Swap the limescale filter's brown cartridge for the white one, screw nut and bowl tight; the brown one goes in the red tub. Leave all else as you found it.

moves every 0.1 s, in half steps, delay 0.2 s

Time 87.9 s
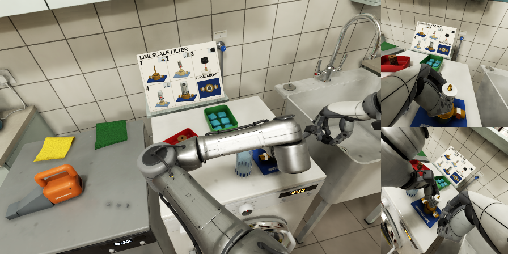C541 R593615358499600500447500585019t515531634i525565635m507568635r488561631e687529332 L567636378552573544565500424031t514474634i525427635m507428635r489433631e472602332

Rt495511497 Lt500501500i500499500m500499500r500498500
Rt495511497 Lt500502500i500498500m500498500r500498500
Rt495511497 L493488491t499505500i500495500m500494500r500494500
Rt495511497 L482472483500502500500t499507500i500492500m500491500r500488500
R491498504t495511497 L465454472t499508500i500490500m500489500r500486500
R476498516t495511497 L450440466t499507500i500490500m500490500r500485500
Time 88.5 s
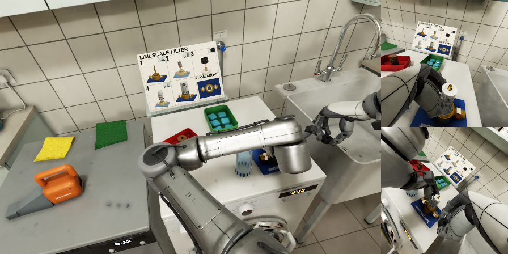C541 R593615358499600500447500585019t515531634i525565635m507568635r488561631e687529332 L566635377552573545565500424040t514479634i525422636m507423635r489428631e471601331

R456498532t495511497 L433440476r500490500
R440498546t495511497 L417452500
R431498554t495511497 L406468521
R428498559502502501500t495513496i500497499m500492496 L402480533
R432502555t495514496i500496499e431514531 L403484538
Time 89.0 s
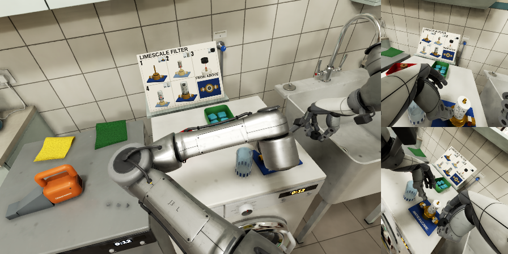C541 R583614366500600499447501585019t515531634i525565635m507568635r488561631e676530339 L550622374552573544565500424060t512487634i525411636m507412635r489411632e454589315

R439510548t495516495i500495499m499491496 L404486541
R457520533t495516495 L404486541
R481530517t495516495 L406486542
R497526505t495515495 L407486540
R503512499t495510497i499499499m500492497 L407486540
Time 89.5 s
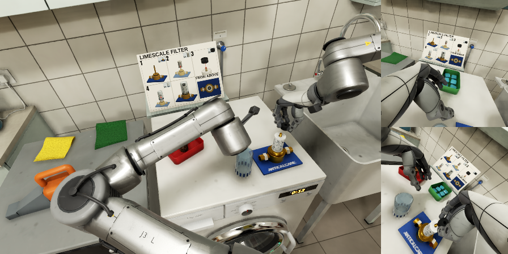C541 R568618378500600499448501585018t516532634i525564635m506568635r488561631e662535346 L525619384553573544564500423060t512487634i525411636m507411635r489411632e441582294

Rt495510498i499499500 L408486538
Rt495510498 L410488538
Rt495510497 L422488533
Rt495510497i500498499 L437490528
Rt495510497 L460494516
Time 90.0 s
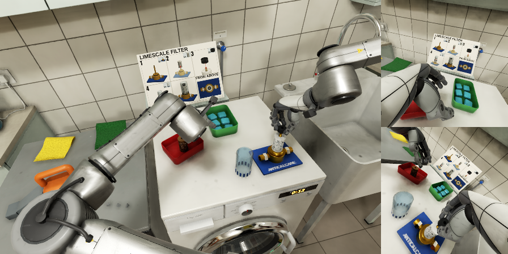C541 R568620379499600500448500585019t515531634i525565635m506568635r488561631e662536346 L500616395553573544564500423060t512487634i525411636m507411635r489411632e438578283

Rt495510497
Rt495510497 L498496499
Rt495510497
Rt495511497
Rt495511497
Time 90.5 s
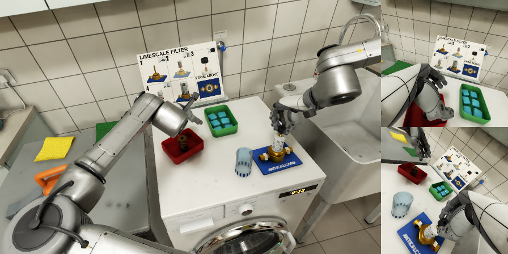C541 R568620379499600500448500585019t515531634i525565635m506568635r488561631e662535346 L493615398553573544564500423060t512487634i525411636m507411635r489411632e437578282

Rt495511497 L504498498
Rt495510497 L506498497
Rt495510497
Rt495511497 L504496498
Rt495511497
Rt495511497
R502500497t495510497m500493497
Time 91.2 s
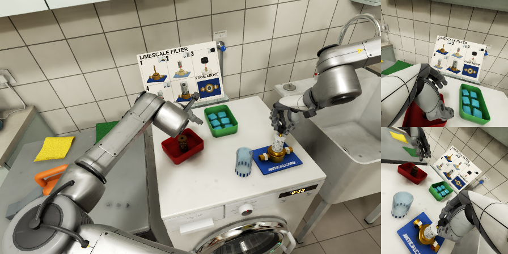C541 R568620379499600500448500585019t515531634i525565635m506568635r488561631e662535346 L493615398553573544564500424060t512487634i525411636m507411635r489411632e437578282

R502508497t495510497
R501514498t495510497
R501516498t495510497
R503512499t495511497
R504506498t495511497
Rt495511497
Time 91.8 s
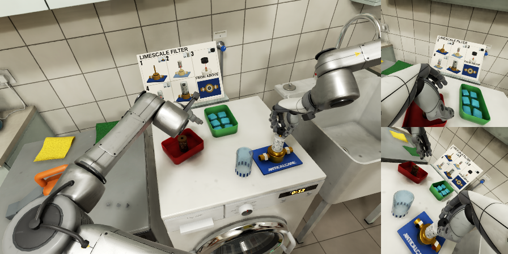C541 R568623379499600500448500585019t515531634i525564635m506568635r488561631e661537347 L493615398553573544564500424060t512487634i525411636m507411635r489411632e437578282

Rt495511497
Rt495511497
Rt495511497
Rt495511497
R501500498t495511497
R501504498t495511497m501493498
R501508498t495511497
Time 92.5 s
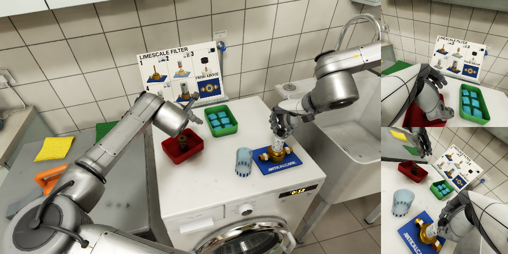C541 R568624379499600500448500585019t515531634i525564635m506568635r488561631e661537348 L493615398553573544564500424060t512487634i525411636m507411635r489411632e437578282

R504508498t495511497
R503506499500512500500t495511497
R503502499500552500500t495511497e446480496
R502502501500590500500t495512497
R502502501500612500500t495513496i499497499e384476492
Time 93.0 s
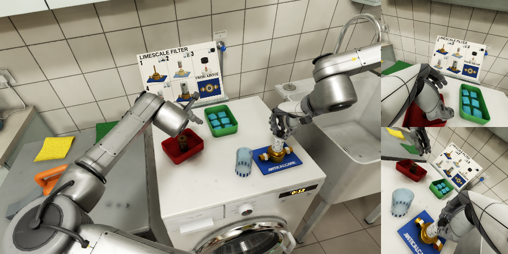C541 R568626379499600500454500589019t515531634i525564635m508568635r488561631e660538348 L493615398553573544564500424060t512487634i525411636m507411635r489411632e437578282

R503500502501616498500t495515496i499496499m499492497
R503500502501616498500t496516495
R504502500501616498500t496516495
R506502501501616498500t496516495
R505502499499616497500t495516495e418544505
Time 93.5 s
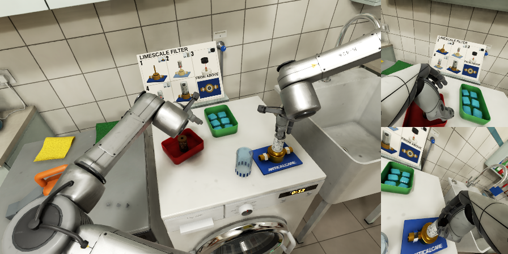C541 R568626380498600501557500582018t515531634i525564635m507568635r488561631e630534346 L493615398553573544564500424060t512487634i525411636m507411635r489411632e437578282

R505500499499616497500t495516496
R505500499500616500500t495516496
R506502497500616500500t495516496m499491497
R506502497500616500500t495515495
R505502496500616500500t495516495
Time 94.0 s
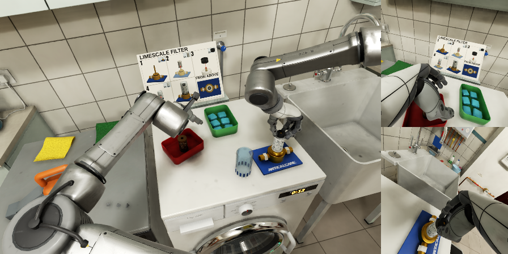C541 R569626380500600501600500492018t515532634i525564635m507568635r488561631e616547349 L493615398553573544564500424060t512487634i525411636m507411635r489411632e437578282

R503502495500616500500t495515495m500491496
R504502493499616502500t495515495e531548526
R504502493499614502500t495515495e549534524
R503500495499616502500t495515496e568520522
R501500494499616502500t494515496
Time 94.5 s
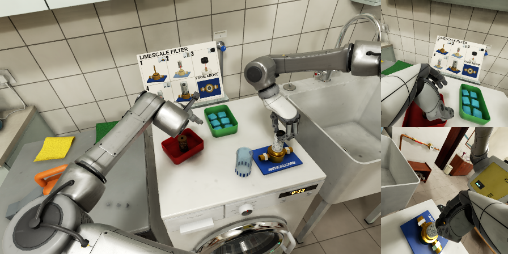C541 R570626379502600501545500410018t516532634i525565635m507568635r488561631e623558355 L494615398553573544564500424060t512487634i525411636m507411635r489411632e437578282

R501502494499616502500t494515496
R500502496501616503500t494515496
R499500497500616504500t494516495
R498500496500616504500t494515495e606470486
R498500496500616504500t494515495
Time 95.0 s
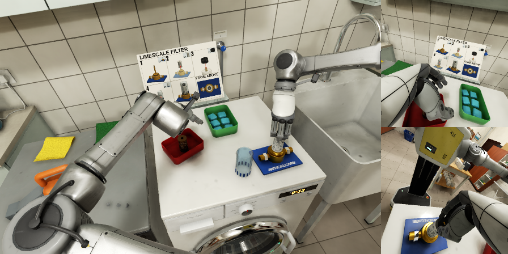C541 R569626378502600500455501411018t515532634i525564635m507568635r488561631e642557357 L494615398553573544564500423060t512487634i525411636m507411635r489411632e437578282

R498500499500604504500t496511497i500497499m500494498
R501500498500566504500t499504500i500499500m500498500
R501500498501526503500t500500501i500501500m500501500
Rt500500499r500501500
R501500498499500502500t500500499i500502500m500501500r500502500
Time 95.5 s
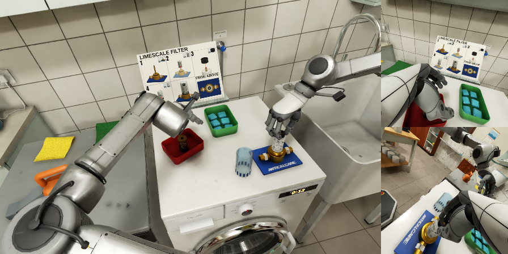C541 R569626378500600499404500471020t515530634i525564635m507568635r488561631e663546352 L493615398553573544564500424060t512487634i525411636m507411635r489411632e437578282

Rt500500499i500502500m500501500
Rt500498500i500504500m500504500r500504500
Rt499494500i500510500m500508500r500509500
Rt499493500i500510500r500513500
Rt499496500r500512500
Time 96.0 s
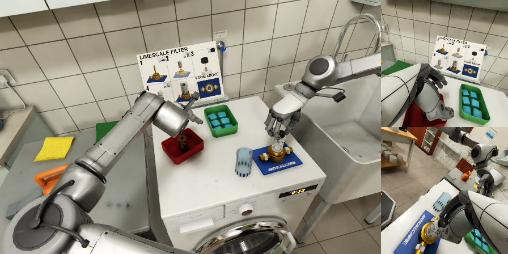C541 R569626378500600499404499472028t515527634i525570635m507573635r488566631e664547352 L493615398553573544564500424060t512487634i525411636m507411635r489411632e437578282

Rt500499500m499502500
hold
hold
R503498499500472500500
R504498500500428500500
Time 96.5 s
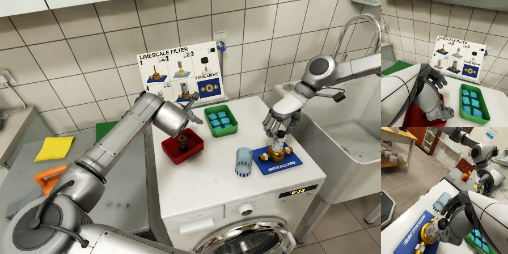C541 R569626378500600499404499471038t514523634i525577635m506578635r488578631e664547352 L493615398553573544564500424060t512487634i525411636m507411635r489411632e437578282

R504500500500396500500
R504500500500386500500e399548526
R503498499500384500500
R504498498501384498500
R504498498501384498500
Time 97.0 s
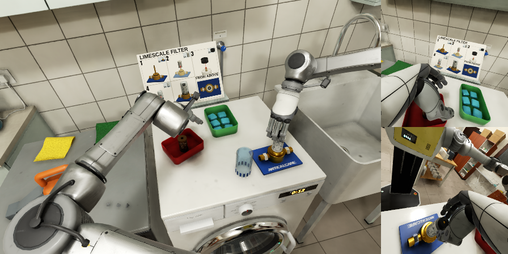C541 R569626379500600499448499414038t514523634i525577635m506578635r488578631e651556357 L493615399553573544564500424060t512487634i525411636m507411635r489411632e437578282

R503498499501384498500
R502498501500384496500e394502479
R503498499502384497500
R501496498502384497500
R501496498501384498500e441450465
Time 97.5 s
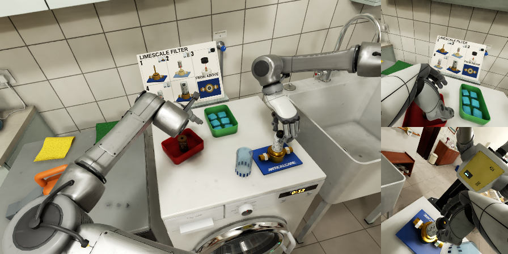C541 R570626379499600500547500412038t514523634i525577635m506578635r488578631e625560356 L493615398553573544564500424060t512487634i525411636m507411635r489411632e437578282

R500496500501384498500
R500494500501384498500e480436467
R501496498501384498500
R501496498501384498500
R501496498501384498500
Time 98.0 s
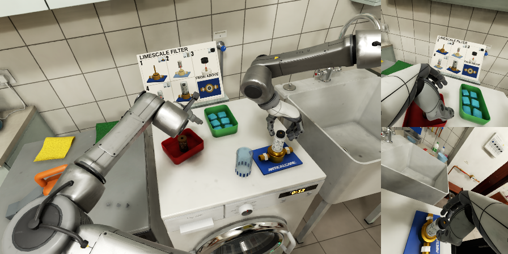C541 R569626380500600499600500506038t514523634i525577635m506578635r488578631e616543347 L493615398553573544564500423060t512487634i525411636m507411635r489411632e437578282

R501496498502384501500
R499496497502384501500
R500496496500384500500
R500496496500384500500
R501496494499384502500i500501500
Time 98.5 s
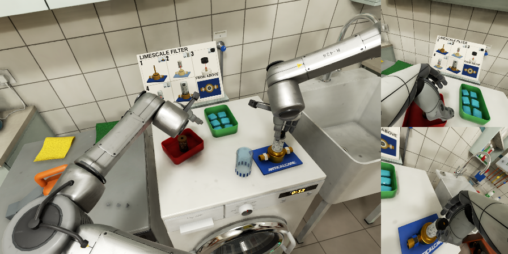C541 R568626380501600500545500589038t514523634i525577635m506578635r488578631e631532345 L493615398553573544564500423060t512487634i525411636m507411635r489411632e437578282

R501496494501384503500t500503500i500498500m500497500r500496500
R503496495501384503500t501504500i500497500m500496500r500495500
R505498496501414503500m500496500r500495500e587532510
R505498499501458503500t500503500i500497500m500496500r500495500
Rt500503500i500497500m500496500r500495500
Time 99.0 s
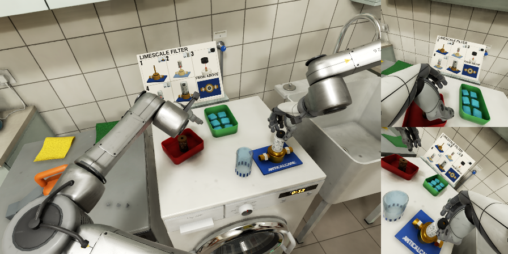C541 R568626379501600500452500588032t515527634i525575635m506574635r488574631e658536348 L494615398553573544564500423060t512487634i525411636m507411635r489411632e437578282

Ri500497500m500496500r500495500
Rt500499500i500497500m500496500r500495500
Rt500498500i500497500m500496500r500495500
Ri500497500m500496500r500495500
R504500498i500497500m500496500r500495500
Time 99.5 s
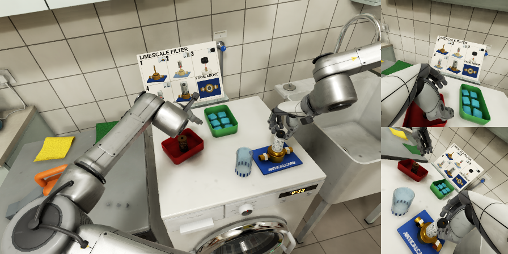C541 R568626379500600500448500585026t515527634i525570635m506568635r488566631e660537348 L493615398553573544564500424060t512487634i525411636m507411635r489411632e437578282

Ri500497500m501500500r500495500
Ri500497500m500501500r500495500
R504498498i500496501m500501500r500495500
Rt500501500i500501500r500498500
Rt500506499i499499499m500498499r500504500
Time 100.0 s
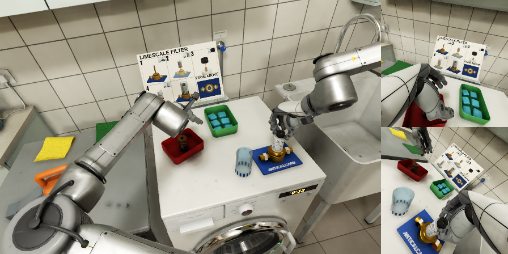C541 R568626379500600500448500585025t515526634i525567636m506568635r488559632e660537348 L493615398553573544564500424060t512487634i525411636m507411635r489411632e437578282

Rt501512498i499495498m500496499
Rt501516496i499492497m500495498
Rt500510498i499494498m500496499
Rt501511498i499493498m500495499r500499500
R503498499500514500500t500511498
R503498499500554500500t500511498
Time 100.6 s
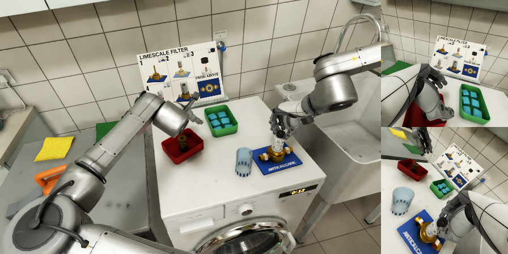C541 R569626379500600500448500585021t515530634i525566635m506567635r488562632e660537348 L493615398553573544564500424060t512487634i525411636m507411635r489411632e437578282

R503500499500594500500t500511497
R503500499501612498500t500511497e382478491
R503500499501616498500t501513497i499493498m500495498
R504500500501616498500t501515496i499492498m500494498
R504500500501616498500t501517495m500494497
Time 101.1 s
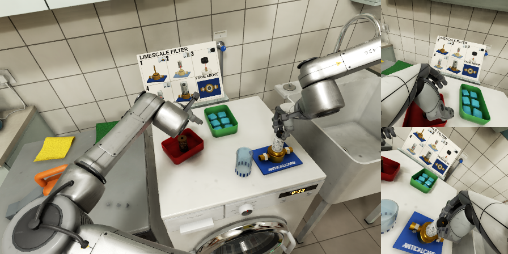C541 R569626379500600500511500599020t515530634i525566635m507566636r488561631e639532346 L493615398553573544564500424060t512487634i525411636m507411635r489411632e437578282

R504500500501616498500t501517495
R504500500499616497500t501517495e422546507
R505500499498614499500t501517495m499495498
R505500499500614500500t501517495
R505500499500616500500t501517496
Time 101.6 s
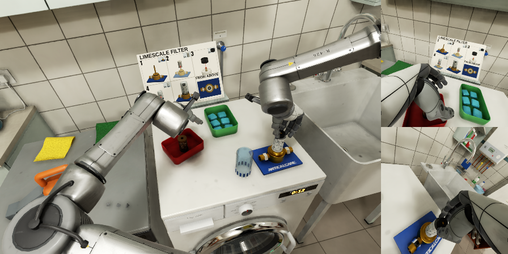C541 R569626379500600500591500540020t515529634i525564635m507566635r488561631e619541347 L493615398553573544564500424060t512487634i525411636m507411635r489411632e437578282

R505500499500616500500t501517496m500494498
R504500498500616500500t501517496
R505500499499614502500t501516495e515556525
R505500499499614502500t501516495i498493497
R505500496499616502500t501516495
